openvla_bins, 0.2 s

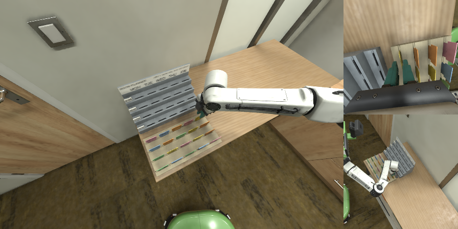R 155 -4 604, 0 47 88, 44 80 -42, 16. Base. Head -4 62. Camera 596, 0 -47 -88

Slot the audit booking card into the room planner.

128 132 134 128 128 128 42 128 128 128 128 128
